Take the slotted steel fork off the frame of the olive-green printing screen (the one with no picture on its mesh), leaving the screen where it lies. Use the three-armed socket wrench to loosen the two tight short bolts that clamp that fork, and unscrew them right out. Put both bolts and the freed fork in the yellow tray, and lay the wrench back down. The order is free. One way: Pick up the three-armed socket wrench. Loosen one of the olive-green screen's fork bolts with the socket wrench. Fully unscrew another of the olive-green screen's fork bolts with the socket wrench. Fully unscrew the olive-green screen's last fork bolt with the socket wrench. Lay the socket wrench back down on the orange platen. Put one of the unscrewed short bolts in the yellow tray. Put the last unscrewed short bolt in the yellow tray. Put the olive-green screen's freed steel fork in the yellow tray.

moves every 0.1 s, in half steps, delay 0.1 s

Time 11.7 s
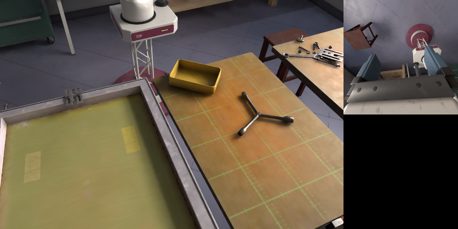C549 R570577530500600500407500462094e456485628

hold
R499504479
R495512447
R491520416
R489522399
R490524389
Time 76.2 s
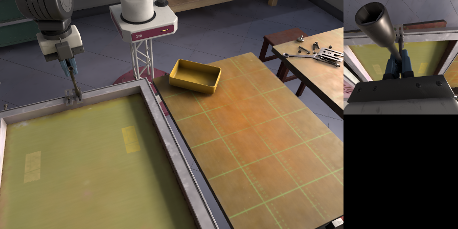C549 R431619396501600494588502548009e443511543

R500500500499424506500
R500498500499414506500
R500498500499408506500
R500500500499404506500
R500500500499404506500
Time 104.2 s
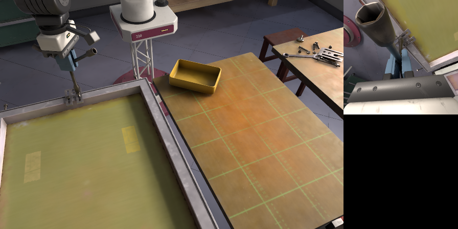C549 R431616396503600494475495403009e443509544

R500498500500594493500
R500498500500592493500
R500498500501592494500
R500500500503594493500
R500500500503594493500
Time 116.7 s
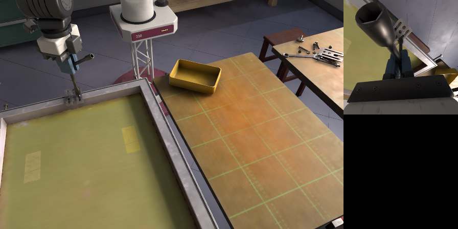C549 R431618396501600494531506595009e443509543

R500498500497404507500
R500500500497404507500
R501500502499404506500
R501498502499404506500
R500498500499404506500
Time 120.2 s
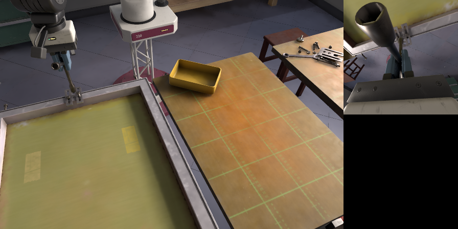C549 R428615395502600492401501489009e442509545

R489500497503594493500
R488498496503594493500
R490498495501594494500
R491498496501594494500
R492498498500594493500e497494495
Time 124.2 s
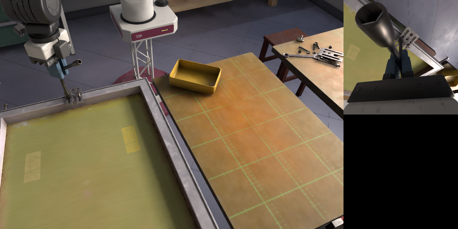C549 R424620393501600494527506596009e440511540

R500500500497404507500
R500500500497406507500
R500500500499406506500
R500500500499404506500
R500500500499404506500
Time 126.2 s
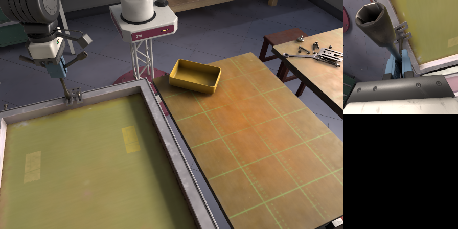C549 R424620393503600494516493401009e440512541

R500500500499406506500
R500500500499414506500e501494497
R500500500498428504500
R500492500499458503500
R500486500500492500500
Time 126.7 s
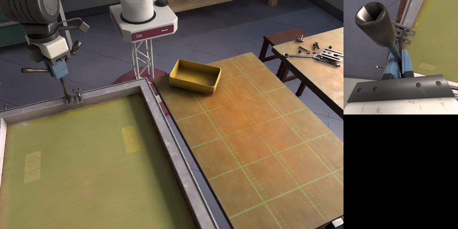C549 R424620393503600494579494439009e440511540

R501484502499518498500
R501492502501536497500
R500496500502556496500
R500500500502576496500
R500500500501588494500
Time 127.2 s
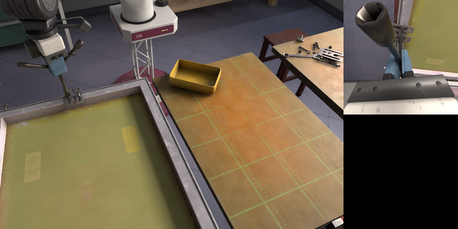C549 R424617393503600494557494418009e440511541

R500500500501594494500
R500500500503596493500
R500498500503596493500
R500500500501596494500
R500500500501596494500
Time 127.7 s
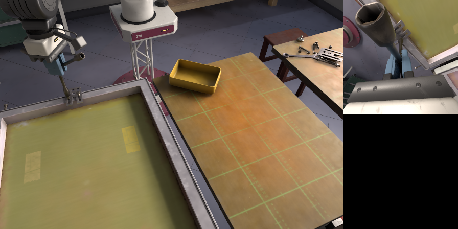C549 R424617393503600494472495404009e440511541

R500500500500594493500
R500498500500594493500
R500498500503592493500
R500498500503592493500
R500498500501594494500
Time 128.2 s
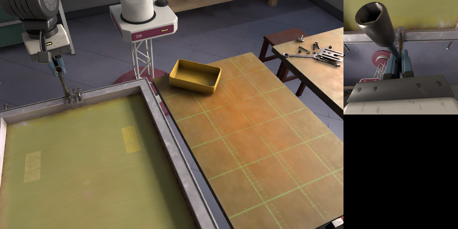C549 R424618393502600493408499460009e440511542

R500498500501594494500
R500498500501592494500
R500498500501592494500
R500500500500594493500
R500500500500594493500
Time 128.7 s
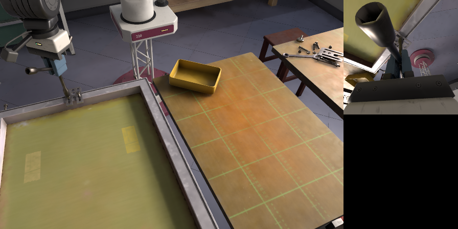C549 R424618393501600493411504545009e440511542

R500498500503592493500
R500498500503592493500
R500500500501594494500
R494500501502598487500
R488500503502604477500
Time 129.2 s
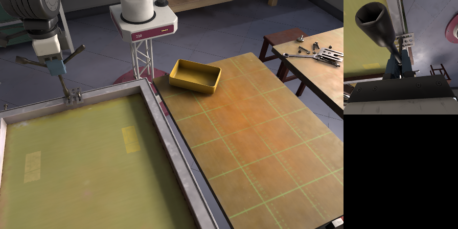C549 R424618393501600493478507597009e440511542

R486502508499608472500
R490502513495610473500
R492502517491604475500
R495504519488594477500
R499504522486580481500
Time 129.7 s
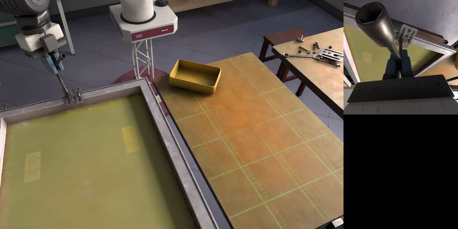C549 R421618396514597481570504571009e437508547

R501504521485564483500
R501504513489540490500
R500504507
R500506500
R501500494
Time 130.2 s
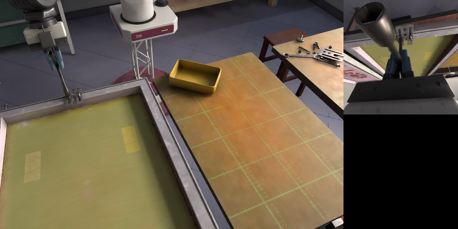C549 R421620400513593466593500538009e438504555

R505498490504500502500
R506498487512500504500
R507498484519500507500
R507496484520500509500
R508498486520500509500
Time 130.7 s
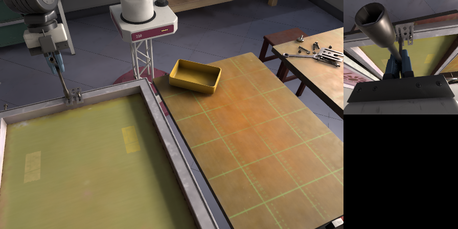C549 R422619397509597476593501538009e438506551

R506500487518500506500
R503500486519500507500
R504502488520500509500
R505502492516500507500
R502500496
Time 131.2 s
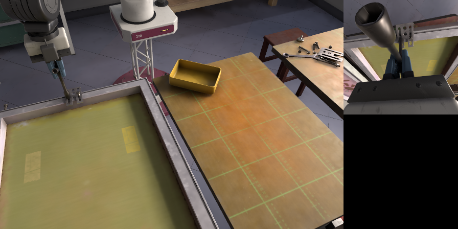C549 R424620394502600493593501538009e440511542

hold
R500500500
hold
R500500500498484501500
R500500500499462503500
R500498500499440503500
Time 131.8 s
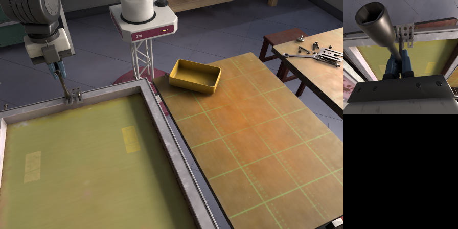C549 R424620393501600494589502546009e440512540

R500498500499424506500
R500498500499414506500
R500500500499408506500
R500500500499406506500
R500498500497404507500
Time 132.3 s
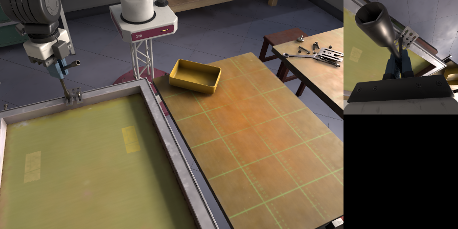C549 R424620393501600494533505594009e440512541

R500498500497404507500e500492500
R500498500499406506500
R500500500499406506500
R500498500497404507500
R500498500497404507500
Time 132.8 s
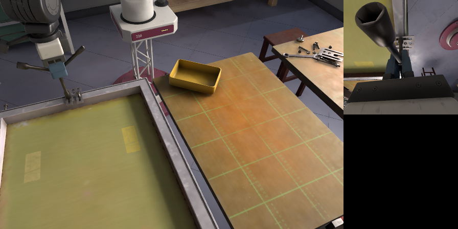C549 R424620393501600493447507585009e440511541

R500498500499404506500
R500498500499404506500
R500500500497406507500
R500498500497406507500
R500498500498404508500
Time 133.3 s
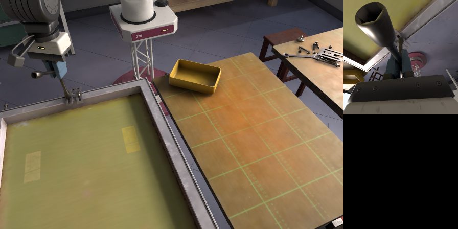C549 R424620393502600492402504521009e440511541

R500500500498404508500
R500500500499404506500
R500500500499406506500
R500500500497406507500
R500498500497404507500
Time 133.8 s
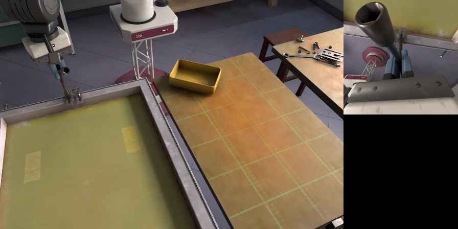C549 R424620393503600493428497430009e440511541

R500498500500404507500
R500498500500404507500
R500500500497404507500
R500498500497406507500
R500498500499406506500
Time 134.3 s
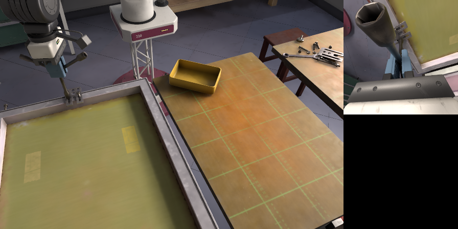C549 R424620393503600493510493401009e440511541

R500498500499404506500
R500500500499410506500
R500500500499424506500
R500496500499450503500
R500488500500482500500
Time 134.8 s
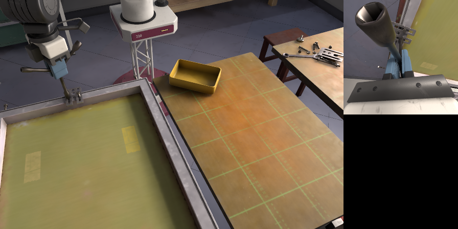C549 R424620393502600494578495437009e440512540

R501484502500510500500
R501490502499530498500
R500496500501550497500
R500498500501570494500
R500498500501586494500
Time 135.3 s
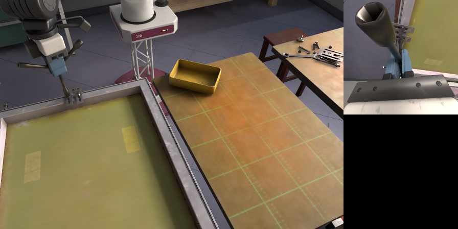C549 R424617393503600494560494421009e440511541

R498498501503594493500
R500500500503596493500
R500498500501596494500
R500498500501596494500
R500498500503596493500
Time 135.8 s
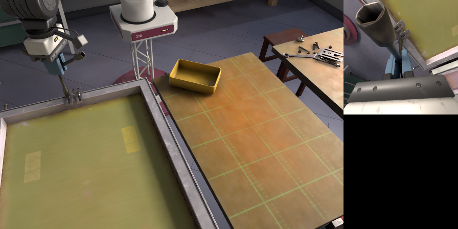C549 R424617393502600493477494403009e440511542

R500500500502594492500
R500500500501592494500
R500500500501592494500
R500500500501594494500
R500498500501594494500
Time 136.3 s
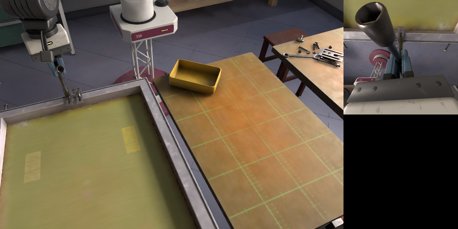C549 R424618393502600493410499456009e440511542

R502498499501592494500e501492497
R500498500500592493500
R500500500502594492500
R500498500503594493500
R500500500501592494500
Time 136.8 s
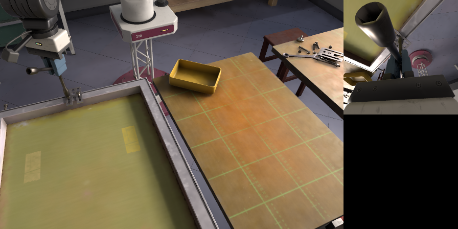C549 R424617393502600493409505541009e440510542

R500500500501592494500
R500498500501592494500
R500498500501594494500
R497500502503596489500
R490502504502602480500
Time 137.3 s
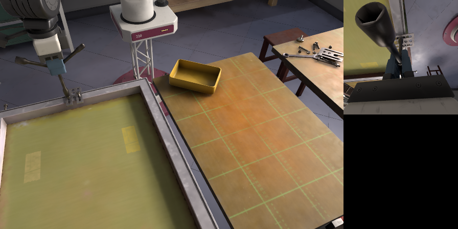C549 R424617393501600493473507596009e440510542

R487500506500608474500
R487500510497610472500
R489502516493606474500
R494502520488598477500
R499502522486584481500
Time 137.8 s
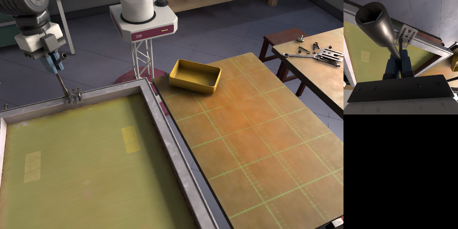C549 R421618396514598485559504581009e437508546

R501506521485568483500
R501506516485548488500
R500504507492522495500
R501506502
R502502496500500500500
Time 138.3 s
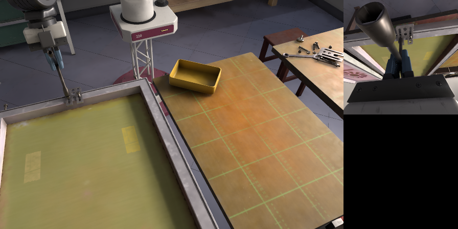C549 R421620400513593466592501538009e438503555

R504498491503500501500
R506498487511500503500
R507498484516500507500
R507498484520500509500
R507496484520500509500
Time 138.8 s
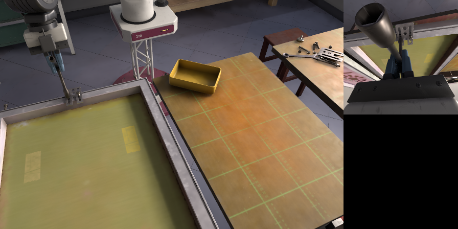C549 R422620397510596474593501538009e438505551

R505500485519500507500
R504500488519500507500
R504502488519500507500
R504502491516500507500
R503500493509500504500
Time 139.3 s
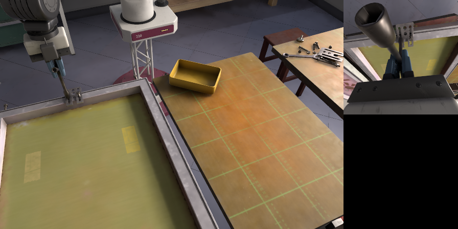C549 R423620394503600492593501538009e440510542

hold
R500498500
hold
R500500500500490500500
R500500500499470503500
R500498500499448503500
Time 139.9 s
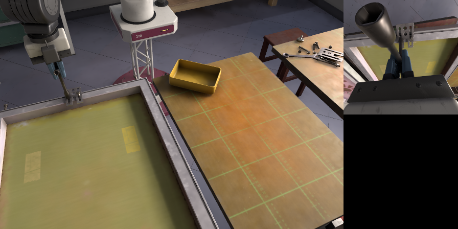C549 R424620393502600494590501543009e440511540

R500498500499428506500
R500498500499416506500
R501498502499410506500
R500498500499406506500
R500500500497404507500
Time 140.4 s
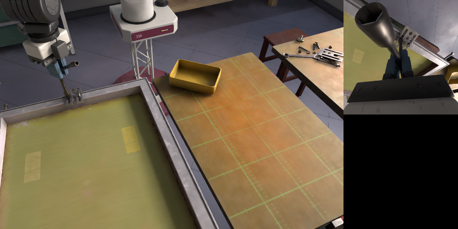C549 R424620393501600494538505592009e440511540

R500500500497404507500
R500498500499404506500
R500500500500406507500
R500500500498406508500
R500500500497404507500
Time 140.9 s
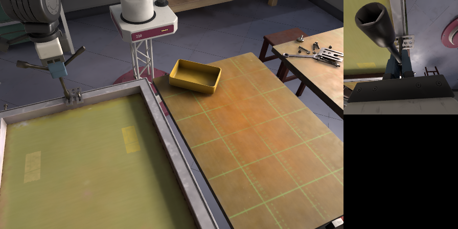C549 R424620393501600493452506587009e440511541

R500498500499404506500
R500498500499404506500
R500498500497406507500
R500500500497406507500
R500498500500404507500
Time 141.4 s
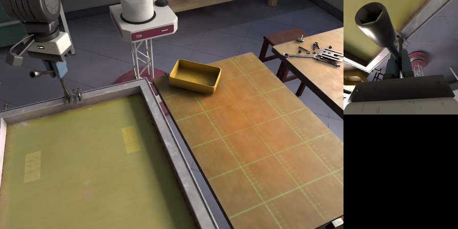C549 R424620393502600492402503517009e440511541

R500498500499404506500
R500498500497404507500
R500500500497404507500
R500500500499406506500
R500500500499406506500
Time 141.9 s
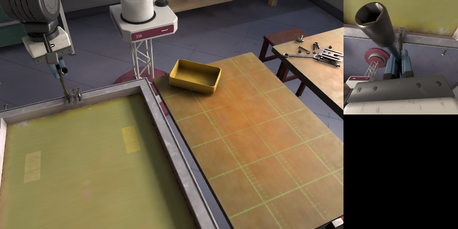C549 R424620393503600493425497434009e440511541

R500498500497404507500
R500498500497404507500
R500498500497404507500e500494496
R500500500499404506500
R500500500499406506500
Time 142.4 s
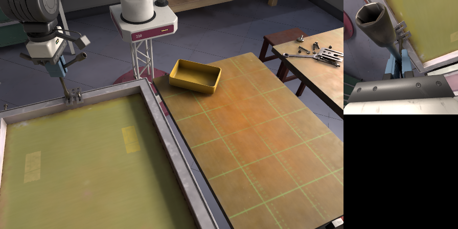C549 R424619393503600493505493400009e440511541

R500498500497406507500
R500500500497408507500
R500500500499420506500
R500498500500440504500
R500488500
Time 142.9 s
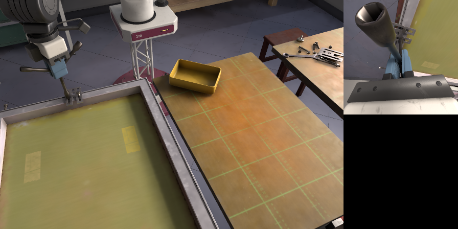C549 R424620393503600494572494431009e440511540

R501484502500502500500
R501486502499526498500
R500494500501544497500
R500498500501564494500
R500500500501580494500
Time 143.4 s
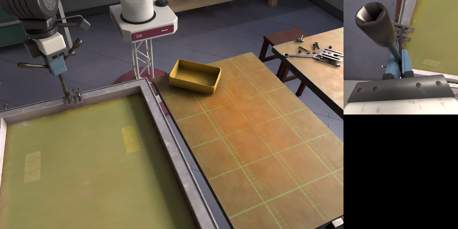C549 R424617393503600494564494423009e440510541

R500498500501590494500
R500498500503596493500
R500498500503598493500
R500500500501596494500
R500498500501596494500
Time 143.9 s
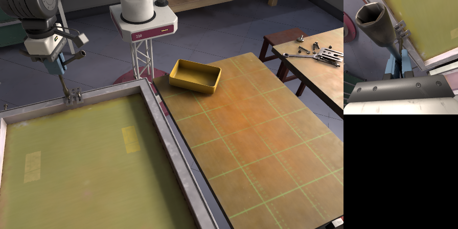C549 R424617393503600493482494402009e440510541

R500498500503594493500
R500500500502592492500
R500500500501592494500
R500500500501594494500
R500500500501594494500
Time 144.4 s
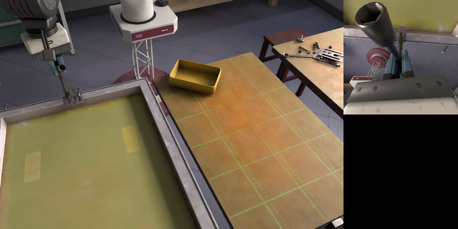C549 R424617394502600493413498451009e440510542

R500500500501594494500
R500498500501592494500
R500498500500592493500
R500498500500594493500
R500500500503594493500
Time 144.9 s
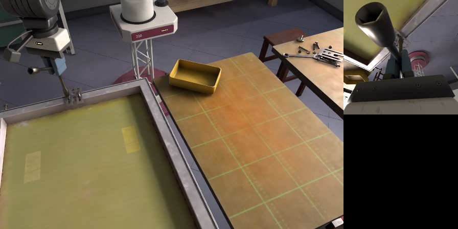C549 R424617394501600492407504535009e440510542

R500500500503592493500
R500500500501592494500
R500498500501594494500
R498498501502594492500
R492500502501600483500
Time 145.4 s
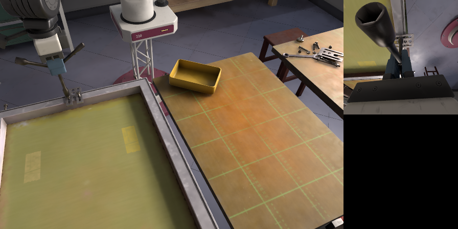C549 R424617393501600493468507594009e440511542

R486500504501608476500
R486500508499610472500
R490502513493608474500
R493502519490600476500
R498504523486588478500e500468542
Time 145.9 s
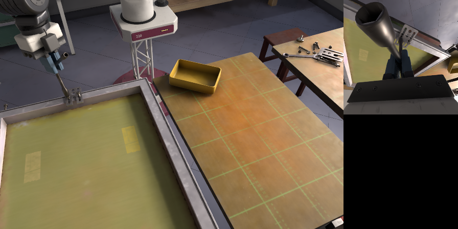C549 R421618396514598483562505578009e437509545

R500504523484572482500
R502506518485554488500
R502504511491530494500
R502506503
R501502497
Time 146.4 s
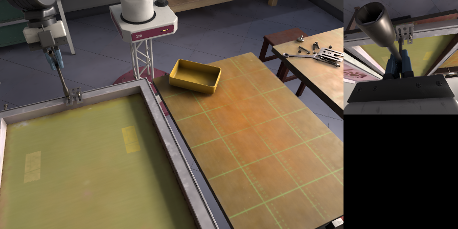C549 R421619400513593466593501538009e438503555

R503500493503500501500
R504498488508500502500
R505498485515500505500
R507498484519500507500
R507498484520500509500
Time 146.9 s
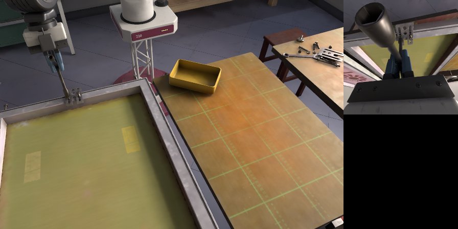C549 R422619397510596473593500538009e438504552

R508498486519500507500
R504500488519500507500
R504500488519500507500
R504502488519500507500
hold
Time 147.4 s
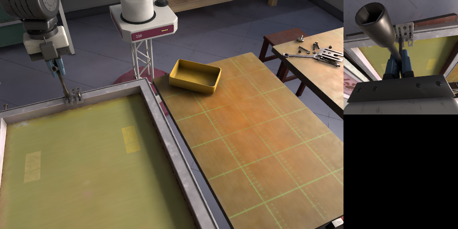C549 R423619394503600491593500538009e439509543

R502500499504500502500
R500500500
hold
R500500500
hold
R500498500501486502500
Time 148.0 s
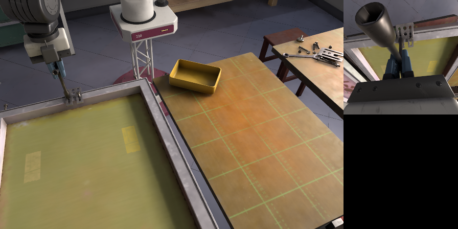C549 R424620393502600494593501538009e440511540

R500498500499464503500
R500498500499442503500
R500498500499426506500
R500500500499414506500
R500500500499408506500
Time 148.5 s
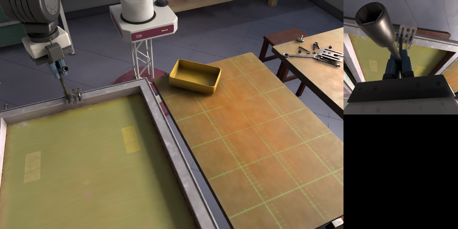C549 R424619393501600494571503570009e440511540

R500500500499406506500
R500498500497404507500
R500498500497404507500
R500498500499406506500
R500498500499406506500
